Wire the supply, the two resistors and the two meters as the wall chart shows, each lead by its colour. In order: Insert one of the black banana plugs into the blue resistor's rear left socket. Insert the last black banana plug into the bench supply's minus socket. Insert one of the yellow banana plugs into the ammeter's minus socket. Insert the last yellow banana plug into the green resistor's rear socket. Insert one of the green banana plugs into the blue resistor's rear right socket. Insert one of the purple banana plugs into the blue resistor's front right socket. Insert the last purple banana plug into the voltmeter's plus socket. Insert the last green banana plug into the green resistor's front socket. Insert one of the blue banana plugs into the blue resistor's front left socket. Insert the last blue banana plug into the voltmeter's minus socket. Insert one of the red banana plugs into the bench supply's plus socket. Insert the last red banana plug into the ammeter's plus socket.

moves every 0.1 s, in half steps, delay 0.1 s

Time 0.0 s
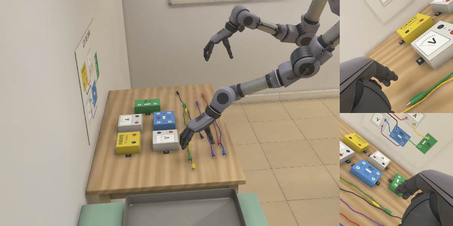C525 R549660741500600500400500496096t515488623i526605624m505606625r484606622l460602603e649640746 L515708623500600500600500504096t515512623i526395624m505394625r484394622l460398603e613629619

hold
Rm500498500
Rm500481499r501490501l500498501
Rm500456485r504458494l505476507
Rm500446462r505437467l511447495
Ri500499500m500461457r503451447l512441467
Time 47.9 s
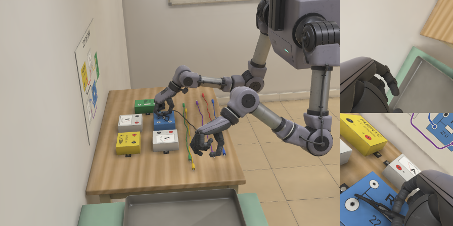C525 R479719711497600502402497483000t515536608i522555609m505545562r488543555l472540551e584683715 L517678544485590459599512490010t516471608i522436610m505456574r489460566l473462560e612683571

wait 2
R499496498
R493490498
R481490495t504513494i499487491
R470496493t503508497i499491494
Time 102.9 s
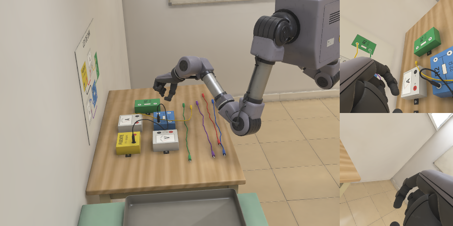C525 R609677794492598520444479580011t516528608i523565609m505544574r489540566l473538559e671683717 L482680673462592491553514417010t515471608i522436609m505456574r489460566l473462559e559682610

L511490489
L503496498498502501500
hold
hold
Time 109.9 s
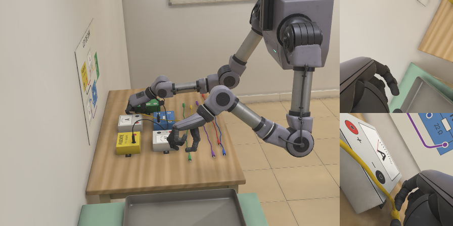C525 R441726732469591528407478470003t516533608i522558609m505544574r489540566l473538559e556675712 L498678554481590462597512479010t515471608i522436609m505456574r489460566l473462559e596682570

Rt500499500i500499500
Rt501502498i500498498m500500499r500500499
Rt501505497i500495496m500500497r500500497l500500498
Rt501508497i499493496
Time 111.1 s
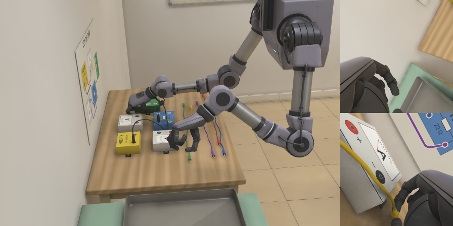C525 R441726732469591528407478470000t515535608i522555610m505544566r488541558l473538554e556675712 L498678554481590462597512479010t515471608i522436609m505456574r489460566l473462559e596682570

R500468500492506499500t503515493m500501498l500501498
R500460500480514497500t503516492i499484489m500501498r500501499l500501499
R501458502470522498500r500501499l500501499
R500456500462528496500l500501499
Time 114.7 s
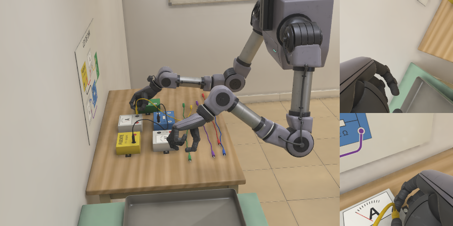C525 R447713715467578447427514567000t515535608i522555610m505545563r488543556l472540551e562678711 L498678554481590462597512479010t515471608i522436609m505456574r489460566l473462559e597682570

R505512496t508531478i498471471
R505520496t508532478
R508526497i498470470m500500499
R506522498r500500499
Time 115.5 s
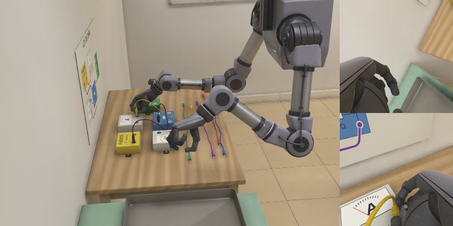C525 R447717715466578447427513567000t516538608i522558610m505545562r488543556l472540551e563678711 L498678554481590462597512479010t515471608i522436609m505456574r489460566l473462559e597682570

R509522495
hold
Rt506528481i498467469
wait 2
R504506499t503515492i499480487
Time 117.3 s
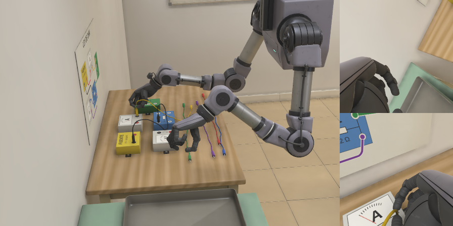C525 R447709714466577446428515567000t515539608i522561609m505544574r489540566l473538560e562678711 L498678554481590462597512479010t515471608i522436609m505456574r489460566l473462559e596682569

R500504500t500503500
R500504500t500503500
R500504500t500503500
R500510500t500503500
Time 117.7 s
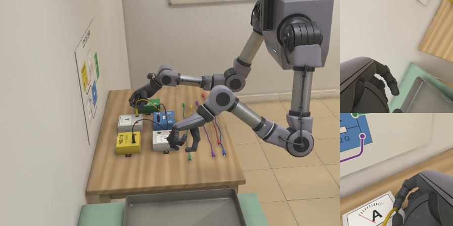C525 R447709714466577446428515567000t516542608i522561609m505544574r489540566l473538560e562678711 L498678554481590462597512479010t515471608i522436609m505456574r489460566l473462559e596682569

R500514500t500503500
R503518500t500504500
R504522499499502498500t499500501
R509528498t499504498i499493497m500500499r500501498l500500499
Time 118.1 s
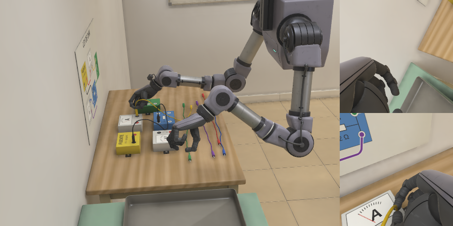C525 R447711715466577446428515567000t518545607i522561609m505544574r489540566l473538560e563678711 L498678554481590462597512479010t515471608i522436609m505456574r489460566l473462559e597682570

R510534497499500498500t500510494i499487493m500500497r500500497l500500497
R513538497t500515492i499484490r500500497
R515540496m500500497r500500497l500500498
Rm500500497r500500497l500500498
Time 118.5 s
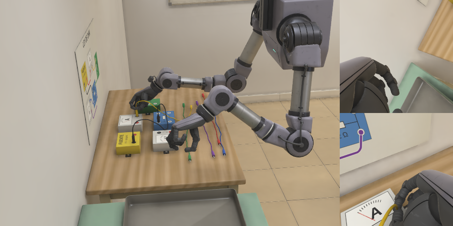C525 R447713714464576446428514568000t519548604i522558608m505544571r489540563l473538557e564678710 L498678554480590462597512479010t515471608i522436609m505456574r489460566l473462559e597682570

Rm500500497r500500497l500500498
Rm500500497r500500497l500500498
Rm500500497r500501497l500500498
R514534499t500512493i499486492
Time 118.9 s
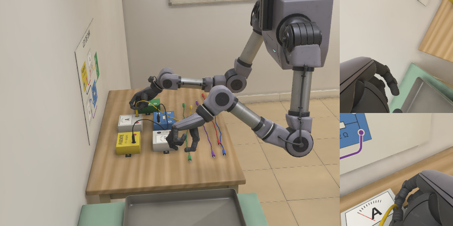C525 R447713714464576447428513568000t519547603i522558607m505544568r489540559l473538555e564679710 L498678554480590462597512479010t515471608i522436609m505456574r489460566l473462559e597682570

R507518500t498506498i499490495m500500501r500500501l500501500
R503500500t497493503i500498500m500499505r500499505l500500504
R500498500t496484505i500504502m500500506r500500507l500499505
Rt497483504i501505502m500500506r500500506l500499505
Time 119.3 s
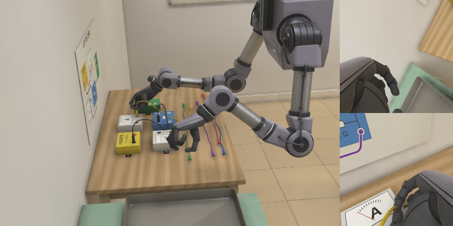C525 R447712714466577446428515568000t518544605i522557608m505543570r489540562l473538556e563678710 L498678554481590462597512479010t515471608i522436609m505456574r489460566l473462559e596682570

R500500500t497485503i500506502
R501498502t499494502i500501501
R502498503501498502500t500498500i500502500
R502504506
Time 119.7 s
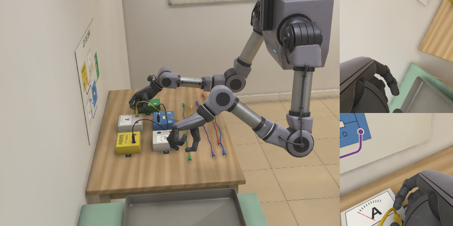C525 R447712714466577446428515568010t515528609i522562610m505544574r489540566l473537560e562678710 L498678554481590462597512479010t515471608i522436609m505456574r489460566l473462559e596682569

R502506503501498502500
R501504502
hold
hold
R500500500
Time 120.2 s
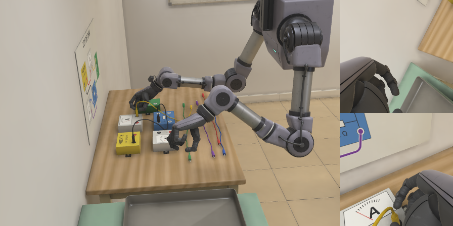C525 R447713715466577446427514567011t515528608i522564610m505544574r489540566l473537560e563678711 L498678554481590462597512479010t515471608i522436609m505456574r489460566l473462559e596682569

R500498500t500502500i500498500
R500484497499502498500t501505499i500497499m500500499r500500499l500500499
R501474494t500502500i500499500m500500499r500499500
R499478496t500504500i500497500m500500501r500499500
Ri500496500m500500501r500500501
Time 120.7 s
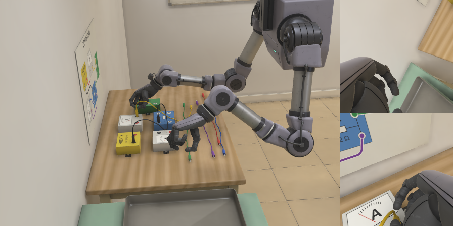C525 R448709714466577446428515567006t516531608i522562609m505544574r489540566l473537559e563678711 L498678554481590462597512479010t515471608i522436609m505456574r489460566l473462559e596682570

Rt500503500i500495500l500500501
R500502500t500503500i500495500
Rt500503500i500495500
R500504500t500503500i500495500
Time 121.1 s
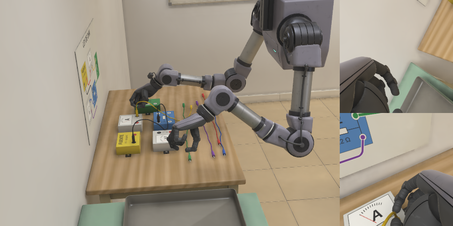C525 R447709714466577446428515567000t516535608i522556609m505544575r489540567l473537560e563678711 L498678554481590462597512479010t515471608i522436609m505456574r489460566l473462559e596682570

Rt500503500i500495500
R500504500t500504500i500495500
R502510499t500504500i500495499
R502518499t500505500i500500499
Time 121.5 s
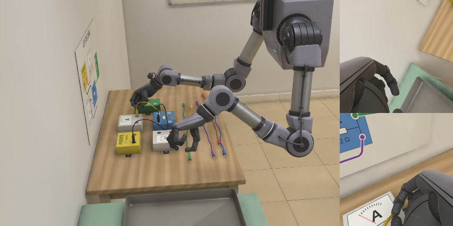C525 R447709715466577446428515567000t516538609i521552610m505544575r489540567l473537560e563678711 L498678554481590462597512479010t515471608i522436609m505456574r489460566l473462559e596682570

R503524498t501504497i500495497m500500499r500500499l500500499
R505530496499500498500t501511494i499488493m500500497r500500497l500500498
R509536495t503517490i499482488l500500497
R515542496t503520490i499482488m500500497r500500497
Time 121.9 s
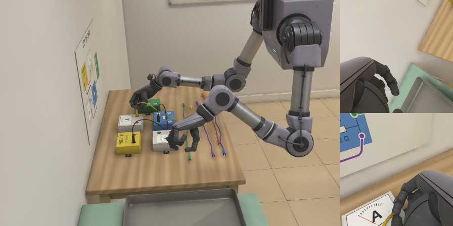C525 R446711715465576446427514567000t516538607i521551608m505544573r489540565l473537558e563678711 L498678554480590462597512479010t515471608i522436609m505456574r489460566l473462559e597682570

R518548497m500500497r500500497l500500497
R520554497t503519491m500500497r500500497
R519552495m500500497r500500497l500500498
R520550493t502519492i499484490m500500497r500500497l500500498
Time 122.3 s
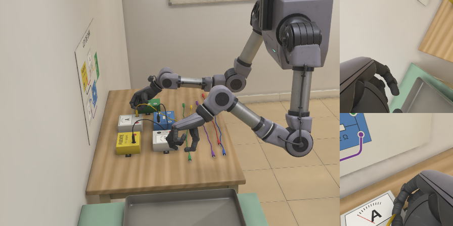C525 R446712715463576446427513567000t516538605i521550607m505544569r489540561l473537555e564678711 L497678554480590462597512479010t515471608i522436609m505456574r489460566l473462559e597682570

Rm500500497l500501498
R523548490m500500497r500501498l500501498
R524548492m500500497r500501498l500501498
R524550494m500501498
R522548496m500501498r500501499l500501499
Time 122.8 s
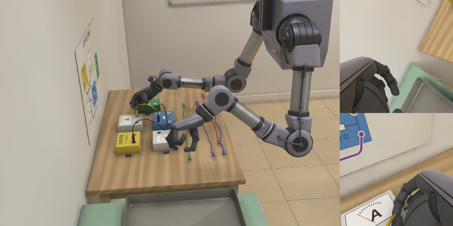C525 R446712715463576446427513567000t516538605i521550606m505544564r488541557l473538552e564679710 L497678554480590462597512479010t515471608i522436609m505456574r489460566l473462559e597682570

R520548497
Rr500501499l500501499
R521548494r500501499l500501499
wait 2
Rt502516493i499487492m500500501r500500501l500500501
R523544497t501506499i500497499m500499505r500499504l500499504
R530530510t499495502i501510502m500498508r500499505l501498507
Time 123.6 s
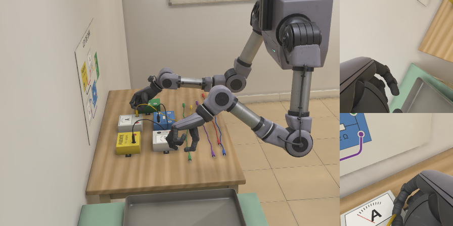C525 R446712715464576446427513567000t516538605i521550606m505545563r488542556l472540551e564679711 L497678554480590462597512479010t515471608i522436609m505456574r489460566l473462559e597682570

R538512524502500493500t499490504i501514504m500500506r500497507l500499506
R547486535515496491500t499488504i501516505m500500506r500498507l500499505
R557464547532490486500t500493502i501515505m500500505
R568462549540486487500t500498501i500505502m500500503
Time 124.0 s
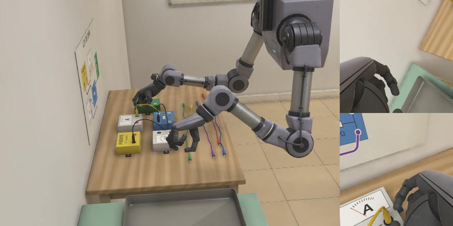C525 R454710719469582451427512567010t515528608i522564609m505543572r489539565l473538559e567680713 L498678554481590462597512479010t515471608i522436609m505456574r489460566l473462559e596682569

R575478538546484487500t500501500i500499500
R588500536547484486500
R593506539547484486500i500498499
R591506539546482485500
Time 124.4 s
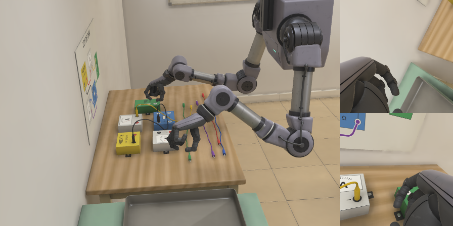C525 R471707729481596478420498560011t515528608i523565610m505543574r489540566l473538559e576682716 L498678554481590462597512479010t515471608i522436609m505456574r489460566l473462559e596682569

R591506539548482483500i500499500
R591506539549484485500
R590508534547484486500
R591508536547484486500
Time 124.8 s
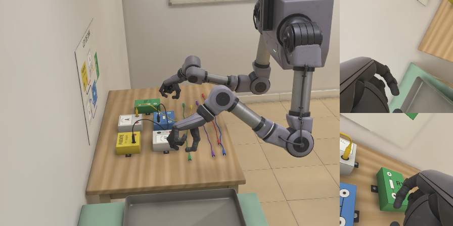C525 R490708739492599511413488547010t515529608i522564610m505543574r489540566l473538559e591685716 L498678554481590462597512479010t515471608i522436609m505456574r489460566l473462559e596682569

R591508536546484485500
R585512535545484486500
R576518530541486488500
R551528521533490490500
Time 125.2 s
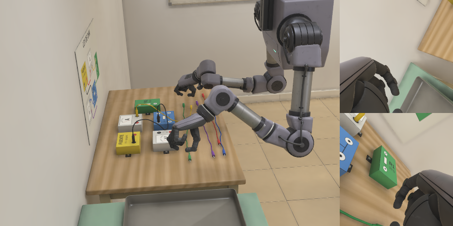C525 R509709747498590543407483531010t515529608i522564610m505543574r489540566l473538559e609684716 L498678554481590462597512479010t515471608i522436609m505456574r489460566l473462559e596682569

R525536509522494493500
R504526502510496497500
hold
R500502500500500500500
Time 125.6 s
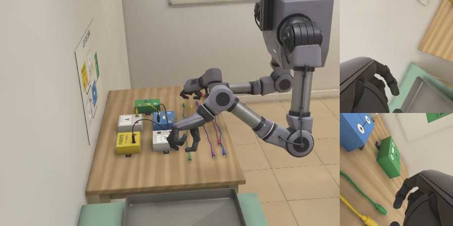C525 R514714750500584555405483525010t515529608i522564610m505543574r489540566l473538559e618683714 L498678554481590462597512479010t515471608i522436609m505456574r489460566l473462559e596682569

R500500500
R500502500502500499500
R500516507510502500500
R500534510520502503500
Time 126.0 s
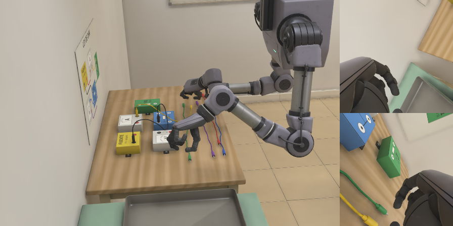C525 R514715750500583556405483525010t515529608i522564610m505543574r489540566l473538559e618683714 L498678554481590462597512479010t515471608i522436609m505456574r489460566l473462559e596682570

R500548510525502503500
R500552507527500502500
R501542504522500503500
R501532502514500502500t500501500i500498500
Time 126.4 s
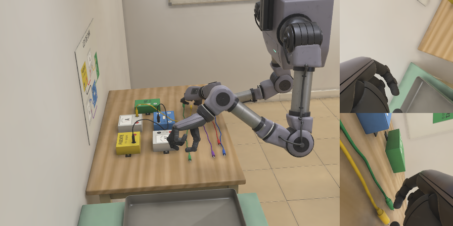C525 R514724752500571570405478522010t515529608i522564610m505543574r489540566l473538559e617683712 L498678554481590462597512479010t515471608i522436609m505456574r489460566l473462559e596682570

R500524500t500504500i499495500
R500520500
R500512500500500500500t501504500i500495500
R501508502i500495500
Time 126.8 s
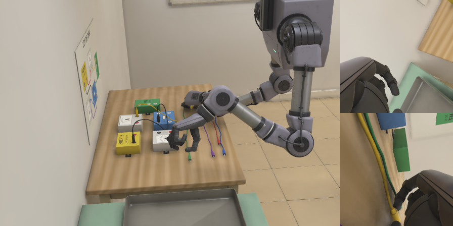C525 R514728752499568573405476521006t513531608i522560610m505543574r489540566l473538559e616683712 L498678554481590462597512479010t515471608i522436609m505456574r489460566l473462559e596682570

Rt502504500i499495500
R501508502t502504500i499495500
R503508500t502505500i499495500
Rt502500499i500499499
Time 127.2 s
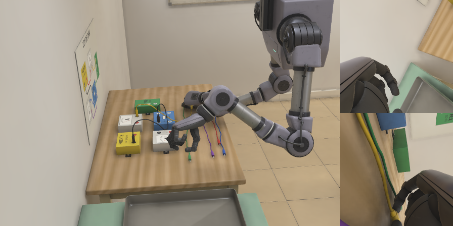C525 R513728752499568573405476521001t513533609i522555610m505543574r489540566l473538559e616683712 L498678554481590462597512479010t515471608i522436609m505456574r489460566l473462559e597682570

Rt503504498i500496498m500500499r500500499l500500499
Rt503508496i500493496m500500497r500500497l500500497
Rt503509496i499491495
Ri499491496m500500497r500500497l500500498
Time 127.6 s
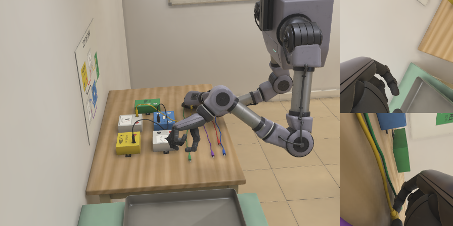C525 R513728752499568573405476521000t514534608i522555609m505544572r489540564l473538557e616683712 L498678554481590462597512479010t515471608i522436609m505456574r489460566l473462559e597682570

Rm500500497r500500497l500500498
Rt503513494i499487493m500500497r500500497l500500498
R506508501t504516492i499485490m500500497r500500497l500500498
Ri499484490m500500497r500501497l500501498
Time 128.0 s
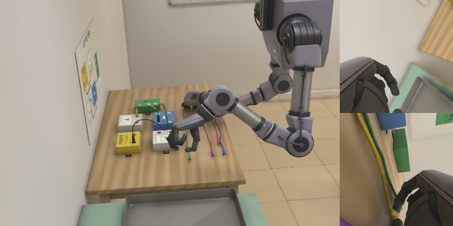C525 R513728752499568573405475521000t513535608i522555609m505544568r489540560l473538555e616683712 L498678554481590462597512479010t515471608i522436609m505456574r489460566l473462559e597682570

R504508499t505516492m500500497l500501498
R506502498m500500497r500501498l500501498
R506494498t505517492r500501498l500501498
R503484500m500501498
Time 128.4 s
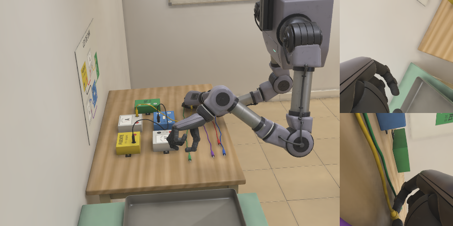C525 R514728752499568573405476521000t513535608i522555610m505544564r488541557l473539552e616683712 L498678554481590462597512479010t515471608i522436609m505456574r489460566l473462559e596682570

R498474501t505516492i499485490r500501499l500501499
R494470502t503511495i499489494m500501499r500501499l500501499
R493474500t503508496i499491495r500502499
R493482500
